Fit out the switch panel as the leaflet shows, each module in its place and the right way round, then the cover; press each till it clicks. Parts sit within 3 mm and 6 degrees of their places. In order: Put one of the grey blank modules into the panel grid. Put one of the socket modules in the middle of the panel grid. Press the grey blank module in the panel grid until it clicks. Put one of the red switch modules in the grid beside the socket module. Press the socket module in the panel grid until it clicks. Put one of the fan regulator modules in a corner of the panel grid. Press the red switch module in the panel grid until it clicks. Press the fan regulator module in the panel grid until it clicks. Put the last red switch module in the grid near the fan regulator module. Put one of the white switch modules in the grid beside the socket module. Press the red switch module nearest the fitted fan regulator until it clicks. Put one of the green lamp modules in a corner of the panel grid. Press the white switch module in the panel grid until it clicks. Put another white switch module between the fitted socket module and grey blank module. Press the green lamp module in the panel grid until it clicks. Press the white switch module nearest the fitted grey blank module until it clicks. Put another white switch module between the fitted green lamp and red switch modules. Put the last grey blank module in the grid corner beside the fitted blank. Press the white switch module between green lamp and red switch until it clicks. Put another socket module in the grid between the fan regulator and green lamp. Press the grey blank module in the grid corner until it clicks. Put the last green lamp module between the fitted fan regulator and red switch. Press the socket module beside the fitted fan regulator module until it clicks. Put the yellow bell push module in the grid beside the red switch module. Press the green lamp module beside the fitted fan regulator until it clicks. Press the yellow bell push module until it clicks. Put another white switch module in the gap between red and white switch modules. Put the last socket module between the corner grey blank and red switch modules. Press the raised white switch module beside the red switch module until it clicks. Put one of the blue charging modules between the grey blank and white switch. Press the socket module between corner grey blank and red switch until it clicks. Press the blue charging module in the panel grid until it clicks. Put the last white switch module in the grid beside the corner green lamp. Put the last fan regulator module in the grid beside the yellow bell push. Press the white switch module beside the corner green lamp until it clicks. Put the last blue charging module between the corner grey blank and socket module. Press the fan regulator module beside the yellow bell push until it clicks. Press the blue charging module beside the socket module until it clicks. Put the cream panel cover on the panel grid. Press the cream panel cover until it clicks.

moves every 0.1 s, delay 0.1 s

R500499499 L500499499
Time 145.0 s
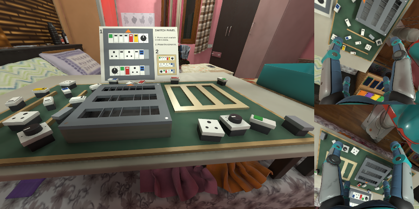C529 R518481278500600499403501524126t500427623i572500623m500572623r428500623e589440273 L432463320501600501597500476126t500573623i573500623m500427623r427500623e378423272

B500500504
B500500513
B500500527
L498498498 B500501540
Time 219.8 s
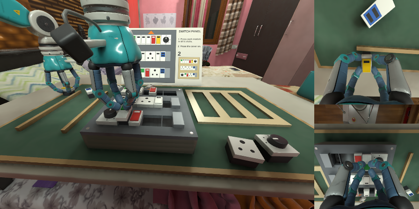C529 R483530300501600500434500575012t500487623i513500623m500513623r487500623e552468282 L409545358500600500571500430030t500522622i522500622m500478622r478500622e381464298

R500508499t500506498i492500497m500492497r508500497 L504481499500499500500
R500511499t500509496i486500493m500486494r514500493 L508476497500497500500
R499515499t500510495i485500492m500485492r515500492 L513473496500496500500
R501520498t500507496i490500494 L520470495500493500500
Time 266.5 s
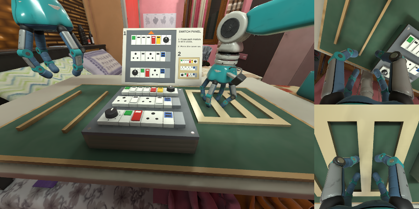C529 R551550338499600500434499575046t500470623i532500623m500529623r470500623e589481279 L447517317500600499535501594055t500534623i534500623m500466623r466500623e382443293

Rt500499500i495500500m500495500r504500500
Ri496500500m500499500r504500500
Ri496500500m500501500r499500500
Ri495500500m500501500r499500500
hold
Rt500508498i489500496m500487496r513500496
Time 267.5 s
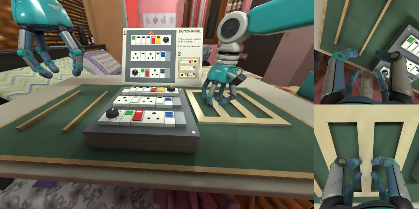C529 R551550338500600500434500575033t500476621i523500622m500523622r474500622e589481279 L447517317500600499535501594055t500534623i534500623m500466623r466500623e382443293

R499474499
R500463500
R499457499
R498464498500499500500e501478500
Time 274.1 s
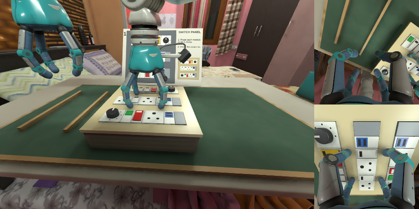C529 R494537319500600499426499433091t500448623i553500622m500552622r448500622e555475283 L447517317500600500535500594055t500534623i534500623m500466623r466500623e383442293

Rm500500501
R500515499i499500502r499500501
R500506499
R502494498r499500502
R509480495m500500501
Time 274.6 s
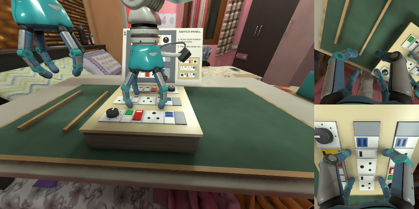C529 R494536319500600498426499433091t500448623i552500623m500552623r448500623e555474282 L447517317500600499535501594055t500534623i534500623m500466623r466500623e383442293

R519467491
R534458485500501500500r501500500e542472500
R549456481500502500500i500500499r501500499
R557470478500503500500m500500499
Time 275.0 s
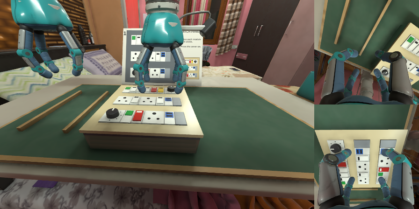C529 R505522314500600499425499434091t500448623i552500624m500552624r447500624e567467283 L447517317500600499535501594055t500534623i534500623m500466623r466500623e383442292

R559487476500504500500
R559496476500505500500i501500500
R560498476500506499500e558495475
R559499476500506499500
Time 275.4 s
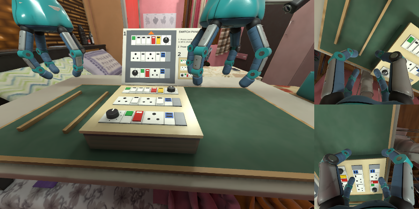C529 R531517303500600499421499439091t500448623i552500623m500552623r448500623e594463277 L447517317500600499535501594055t500534623i534500623m500466623r466500623e383442293

R558499476500506500500
R559499476500506500500
R559499476500505500500
R559499476500504500500
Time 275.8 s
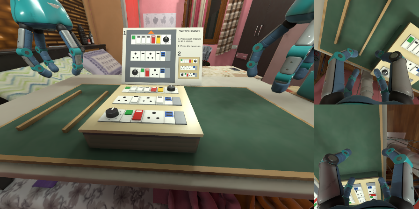C529 R557516293500600500415500447091t500448623i552500623m500552623r448500623e618461261 L447517317500600499535501594055t500534623i534500623m500466623r466500623e382442292

R557499477500503499500e536494448
R547499481500502499500e524491456
R533499486e516495467
R518499493
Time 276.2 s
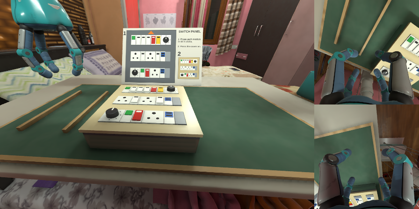C529 R580517284500600501413500450091t500448623i552500623m500552623r448500623e634459239 L447517317500600499535501594055t500534623i534500623m500466623r466500623e383442293

R507498498
hold
hold
hold
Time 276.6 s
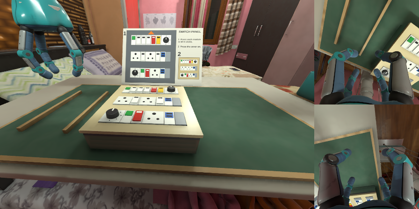C529 R583517283500600500413500450091t500448623i552500623m500552623r448500623e636459234 L447517317500600499535501594055t500534623i534500623m500466623r466500623e383442293

hold
hold
hold
hold
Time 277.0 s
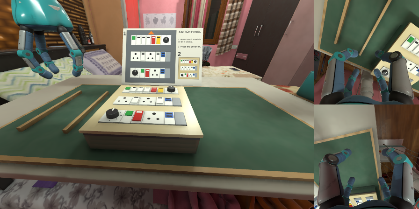C529 R583517283500600500413500450091t500448623i552500623m500552623r448500623e636459234 L447517317500600499535501594055t500534623i534500623m500466623r466500623e383442293

hold
hold
